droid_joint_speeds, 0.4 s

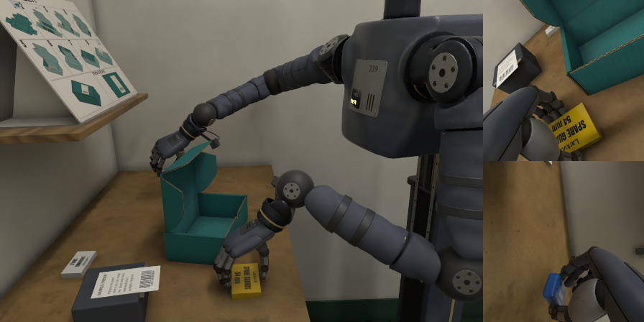R joints 46 71 -64 104 33 -46 14, 566 -420 96, 23 -46 -86, 89 45 0, 32, tips 15 21 125, 21 68 126, 4 68 125, -13 62 122, -27 64 109. L joints 1 14 -32 121 -3 -81 26, 426 84 17, 0 0 -100, -99 17 0, 56, tips 15 -9 124, 21 -79 126, 4 -80 125, -13 -81 122, -27 -79 109. Torso joints 723. Base. Camera 554 740 487, -19 -93 -31, -98 21 -4

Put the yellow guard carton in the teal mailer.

[0.00, 0.00, 0.00, 0.00, 0.00, 0.00, 0.00, 0.82, 0.000, 0.000, 0.000, 0.000, 0.000, 0.000, 0.000, 0.000, 0.000, 0.000, 0.000, 0.000, 0.000, 0.000, 0.000, 0.02, 0.00, 0.01, 0.03, 0.01, -0.05, -0.01, 0.59, 0.000, -0.031, -0.002, 0.000, 0.016, -0.004, -0.001, 0.000, -0.002, 0.000, 0.005, 0.000, 0.000, 0.003, 0.000, 0.000, 0.000, 0.000, 0.000]
